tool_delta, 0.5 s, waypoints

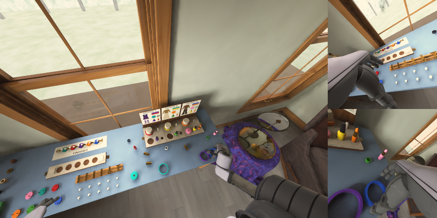R 391 865 227, 0 100 0, 56 0 83, 83, tips 14 -2 125, 25 96 126, 5 96 125, -11 40 66, -27 38 59. L -482 669 -92, 0 100 0, 59 0 -81, 96, tips 15 12 123, 26 -105 124, 5 -106 125, -16 -106 122, -40 -102 103. Base. Camera 908, 0 81 59, 100 0 0

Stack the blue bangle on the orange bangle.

R498499518500500500499t500500500i500499500m500498500r500500500l500500500 L500500500 B500500500
